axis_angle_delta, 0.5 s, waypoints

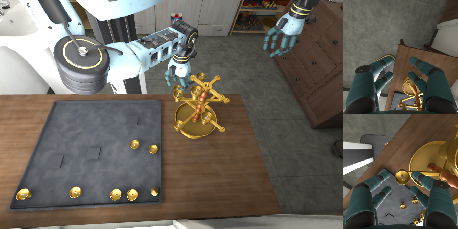R 319 25 185, 0 0 -100, 100 9 0, 43, tips 19 -29 131, 19 30 131, -19 29 131, -19 -30 131. L 502 380 299, 0 0 -100, 88 -47 0, 32, tips 19 24 131, 19 -24 131, -19 -24 131, -19 24 131. Base. Camera 622 -321 686, -36 39 -85, 68 74 5

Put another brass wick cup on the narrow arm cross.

right position: -2.5 -6.8 4.9; rotation: -0.78 0.60 0.19 0.1; gripper: 4.3; thumb: 0.0 0.0 0.0; index: 0.0 -0.1 0.0; middle: 0.0 0.0 0.0; ring: 0.0 0.0 0.0
left position: 0.0 0.0 0.0; rotation: 0.94 0.32 -0.08 0.1; gripper: 3.2; index: 0.0 -0.1 0.0; middle: 0.0 0.0 0.0; ring: 0.0 0.1 0.0
base: 0.0 0.0 0.0
